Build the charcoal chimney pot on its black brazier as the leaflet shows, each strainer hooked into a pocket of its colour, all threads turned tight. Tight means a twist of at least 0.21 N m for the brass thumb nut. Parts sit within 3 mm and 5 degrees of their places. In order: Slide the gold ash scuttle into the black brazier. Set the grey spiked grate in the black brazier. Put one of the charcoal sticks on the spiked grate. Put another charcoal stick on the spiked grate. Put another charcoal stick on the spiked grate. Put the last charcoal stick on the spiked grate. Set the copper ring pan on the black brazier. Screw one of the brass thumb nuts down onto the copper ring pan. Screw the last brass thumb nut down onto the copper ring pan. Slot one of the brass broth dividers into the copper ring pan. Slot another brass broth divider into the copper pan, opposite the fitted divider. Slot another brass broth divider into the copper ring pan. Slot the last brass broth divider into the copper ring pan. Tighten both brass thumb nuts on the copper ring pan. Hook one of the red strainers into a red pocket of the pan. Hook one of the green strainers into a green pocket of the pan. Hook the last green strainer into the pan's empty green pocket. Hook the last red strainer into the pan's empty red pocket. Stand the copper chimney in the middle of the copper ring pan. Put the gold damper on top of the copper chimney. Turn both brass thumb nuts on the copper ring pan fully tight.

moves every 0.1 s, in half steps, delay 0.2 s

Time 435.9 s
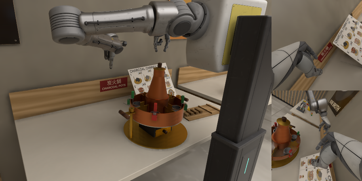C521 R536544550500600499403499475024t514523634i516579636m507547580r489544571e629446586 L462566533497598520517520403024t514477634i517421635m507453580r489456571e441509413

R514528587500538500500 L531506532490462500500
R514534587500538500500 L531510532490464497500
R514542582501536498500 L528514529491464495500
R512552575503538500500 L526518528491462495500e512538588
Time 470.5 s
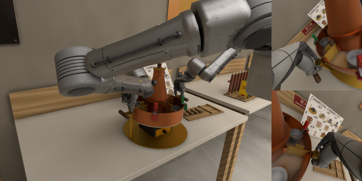C521 R562606512500600499471501596022t514524634i517577635m507547580r489543571e648517511 L493606463499600500531500405008t516466634i516432635m507452568r489454560e464534361

Lt504461481
Lt504461481
Lt504461481
Lt502477492i504521492
L503498500t500498500i500502500
Lt500501500i500499500
hold
Lt500500499
Li500500499
Lt500503500i500496500
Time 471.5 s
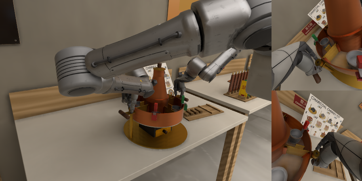C521 R562606512500600499471501596022t514524634i517577635m507547580r489543571e648517511 L493605463499600500531500405013t515469634i516430635m507452568r489454560e464534361

Lt499508500i500492500m500502504r500502505
Li500491500m500502508
Lt499504500i500496500m500502508r500501506
Li500501500m500500507r500501506
Lt500499500m500499505r500501506
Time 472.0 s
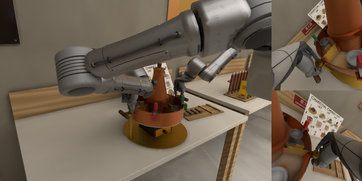C521 R562606512500600499471501596022t514524634i517577635m507547580r489543571e648517511 L493606463499600500531500405021t514476634i516423635m507453572r489455564e464534361

Lt500499500
hold
hold
Rt500498500i500503500 Lt500502500i500498500
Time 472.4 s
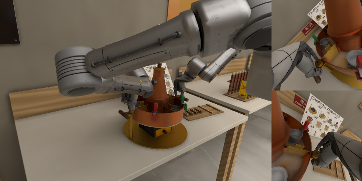C521 R562606512500600499471501596022t514524634i517577635m507547580r489543571e648517511 L493606463499600500531500405021t514476634i516423635m507453579r489457571e464534361

L504498501500502500500
L506498502
hold
R501490498 L504488498
R501470498502498501500 L502470497
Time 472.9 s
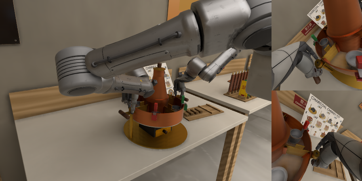C521 R562606512500600499471501596025t514523634i517579635m507547580r489543571e648517511 L494605464499600500530500405024t514478634i517421635m507453580r489456571e464534361

R501456498502490501500 L501456498500492500500
R502456497501478498500 L501456498500478500500
R503460500500468500500 L503458500500468500500
R503460500500464500500e525456504 L503460500500464500500
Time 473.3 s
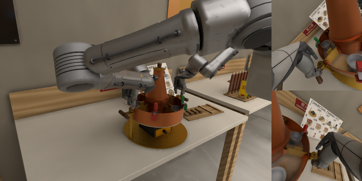C521 R562600511499600500466500594025t514522634i517579635m507547580r489543571e649514512 L494599464500600500534500406024t514478634i517421635m507453580r489456571e463532361

R503460500500462500500 L503460500500462500500
R500458497500462500500 L503460500500462500500e505498532
R500464497499462502500 L503464500500462500500e506498535
R500472497499462502500 L504472501499462502500
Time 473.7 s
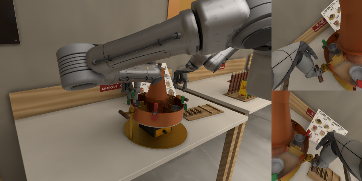C521 R562591512500600500442500582025t514522634i517579635m507547580r489543571e655505513 L494591464500600500557500418024t514478634i517421635m507453580r489456571e464532365

R500488500500466500500 L506490499499466502500
R500512500500474500500 L504514501500476500500
R500526497499484502500 L501526498500486500500
R501526496 L500524497
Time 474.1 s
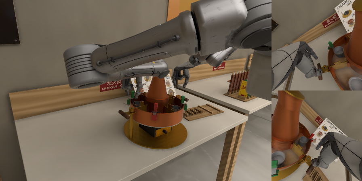C521 R562587511500600500425500566025t514522634i517579635m507547580r489543571e661499512 L495587464500600500575500434024t514478634i517421635m507453580r489456571e465534371

R501516498500498500500 L500518497499498502500
R501508498 L502510497
R501504498
L501500498
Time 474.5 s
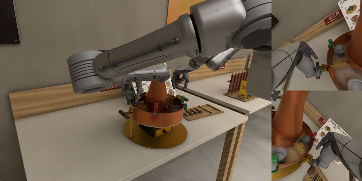C521 R562592512500600500420500560025t514522634i517579635m507547580r489543571e661502512 L494592464500600500579500439024t514478634i517421635m507453580r489456571e467537372

hold
hold
hold
R502518497 L500518497501498498500
R502538497e487526500 L499538494e507516498
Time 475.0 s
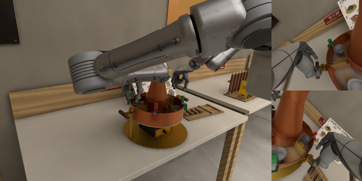C521 R562593512500600500420500560025t514522634i517579635m507547580r489543571e661503512 L495593464500600500579500439024t514478634i517421635m507453580r489456571e468538373

R502544497 L499546494500498500500
R501540498 L500540497
R501534498 L500536497
R501528498 L501528498
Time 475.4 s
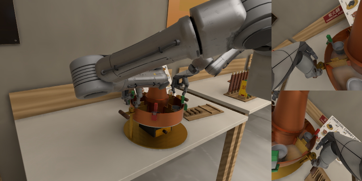C521 R562600511500600500420500560025t514522634i517580635m507547580r489543571e660507512 L494600464500600500580500440024t514478634i517421635m507453580r489456571e469541372

R501516496 L502516497
hold
R501498498
hold
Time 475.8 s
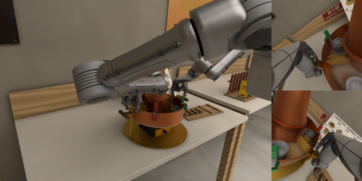C521 R562606511500600500420500560025t514522634i517579635m507547580r489543571e659512511 L494606464500600500580500440024t514478634i517421635m507453580r489456571e470544371

Rt500502500i499499500 Lt500498500
Rt501505500i500495500 Lt501495500i500504500
hold
Rt501504500i500495500 Lt501496500
Rt501504500i500495500 Lt501497500i500504500
Ri500495500 Lt501497500
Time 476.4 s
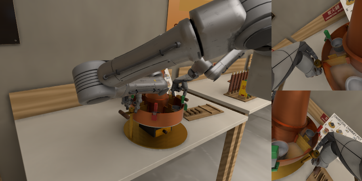C521 R562605511500600500420500560021t514525634i516577635m507547580r489543571e660512511 L494605464500600500580500440021t514475634i517423635m507453580r489456571e470544371

Rt501503500i500495500 Lt501497500i500504500
Rt500498500i500495500 Lt501497500i500504500
Rt501508498i501492498 Lt501497500
Rt502523493i503478492m500500497r500500498 Lt500501500i499500500
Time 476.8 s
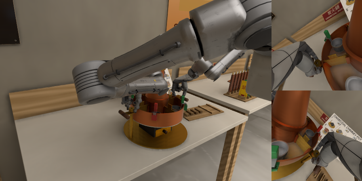C521 R562605511500600500420500560015t515529634i517572636m507547580r489543571e660512511 L494605464500600500580500440014t515471634i517427635m507453580r489456571e470544371

Rt504537485i506466484r500500497 Lt501486496i502513496m500500499r500500499
Rt505539483i507464482m500500496r500500497 Lt503472490i504527490m500500496r500500497
R501498496500502500500t504540483i507463482m500500497r500500497 Lt505461483i507537483
R501498496500508500500t504539483m500500497r500500497 L501498498502508501500t504463483i506535483m500500497r500500497
R499498494500518500500t505539483m500500497r500500497 L501498498502518501500t504462483i507536483m500500497r500500497
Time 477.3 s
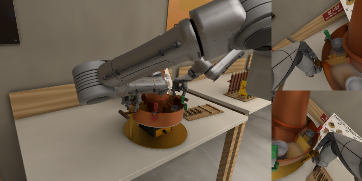C521 R562606512500600500420500560011t515531634i517569635m507547576r489543568e660512511 L494606464500600500580500440010t516468634i516431635m507453577r489456569e470544371

R498498496500532500500t504539483m500500497r500501497 L500498497500532500500t504462483i507535483m500500497r500500497e484476485
R498498496500542500500t504538483m500500497r500501497e470518499 L500498500500542500500t504462483m500500497r500499497
R498498496500550500500t504539483m500500497r500501497 L498498499501548498500t504463483i507536482m500500497r500499497
R498498496500552500500t504539483m500500497r500501497 L498498499501552498500t504463483m500500497r500499497
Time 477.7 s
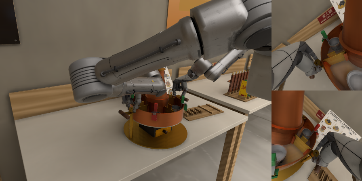C521 R562605512500600500431500572011t515531634i517568635m507547572r489544564e659514511 L494606464500600500569500428009t516467633i516431635m507453574r489456565e468542369

R498498496501548498500t505539483i506465482m500501497 L498498499501550498500t504463483m500500497r500499497
R501498496501544498500t505538483r500501499e461516498 L498498499500544500500t504462483m500500497
R501498496501532498500t505538483r500501499 L498498499500532500500t504462483m500499497r500499498
R501498498501518498500t505538483 L492498497500520500500t504463483r500499499
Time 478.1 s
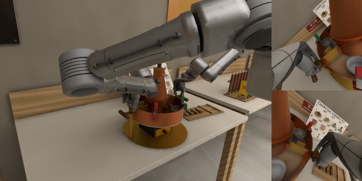C521 R562605511499600500459500591010t515531634i518567635m507548569r489545561e653519511 L495605464500600500541500409010t516468634i516430635m507453570r489455562e465536364

Rt505538483 Lt504462483i506535483r500499499
Rt505539483 Lt504463483
Rt505539483 Lt504463483
Rt505539483 Lt504463483
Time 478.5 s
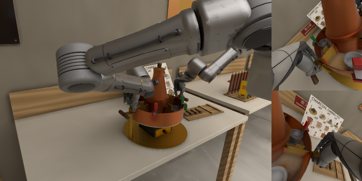C521 R562605512500600500469500595011t515531634i518567635m507548568r489546560e649520510 L496605464501600500530500405009t516467634i517432635m507452568r489454560e463533362

Rt505539483 L500498497500500500500t504463483
Rt505539483 Lt504463483
Rt505539483 Lt504463483
Rt505539483 Lt504463484
Rt505539483 L501498498500500500500t504463484
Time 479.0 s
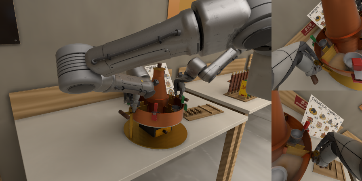C521 R562605512500600500469500595011t515531634i518567635m507548568r489546560e649520510 L496606464501600500531500405009t516467633i517432635m507452568r489454560e463533362

Rt505539483 Lt504463483
Rt506539483 Lt504463483
Rt506539482 Lt504464483
Rt506539482i506466483 L501498498500500500500t504464483
Rt506539482 Lt504464483
Rt506539482 Lt504464483
Rt506539483 Lt504464483
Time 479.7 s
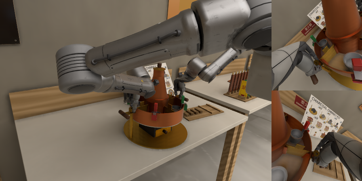C521 R562605512500600500469500595011t515531634i518567635m507548568r489546560e649520510 L496606464501600501531500405008t516466633i517432635m507452568r489454560e463533362

Rt505539483 Lt504464483
Rt503523493i503480493 Lt502479493i503521493
Rt500502500i500498500 Lt500498500i500502500
Rt500499500i500501500 Lt500501500i500499500
hold
Rt500500499i500500499 Lt500500499i500500499
R502498497500502500500t500500499i500500499 Li500500499
Rt500496500i500503500 Lt499503500i500496500
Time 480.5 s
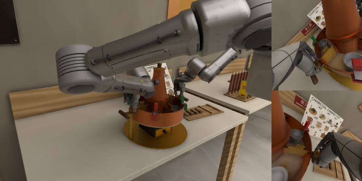C521 R562605511500600500470500595014t515529634i517570635m507548568r489546560e649520510 L496605464501600501531500405012t515469634i517430635m507452568r489454560e464533362

R501498498t499494500i499507500m500499505r500498505 Lt499507500i500492500m500501505r500502505
Rt499496500i499508500m500498508r500497507 Lt498508501i499493501m500501506
Ri499505500m499499509r500497507 Lt499505501i499497501m500500506r500501506
Rt500501500i500500501m499500507r500499506 Lt500501500m499500507r500501506
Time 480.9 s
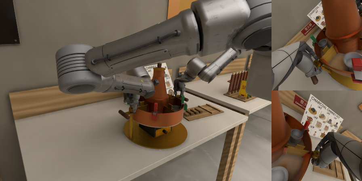C521 R562605511500600500471500596021t514525634i517575635m507548571r489545563e649520510 L496606464501600501531500405019t515473634i517424635m507452570r489455562e463533362

Rr500500504 Li500502500m499500506r500501506
Rr500501503 Li500501500m500501505
Rm500500501 Lt500499500m500500502
Rm500500501r500500501 Lm500500501
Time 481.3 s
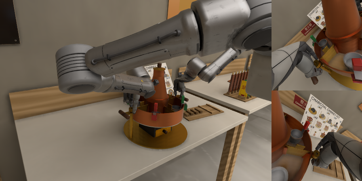C521 R562605511500600500471500596021t514525634i517577636m507547579r489543570e649520510 L496606464501600501531500405022t514476634i516423636m507453578r489456570e463533362

Lm500500501
hold
Rt500499500i500501499
Rt500498500i500502499 L497498498
L492498497500502503500
L492498497
hold
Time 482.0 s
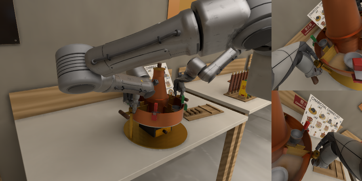C521 R562605511500600500471500596023t514524634i517578635m507547580r489543571e649520510 L495605464501600501531500405021t514475634i516423636m507453580r489456571e463533362

hold
R503498500
R503484500 L501482498
R501464498500498500500 L501462498
R501454498500488500500 L501454498500488500500t500501500
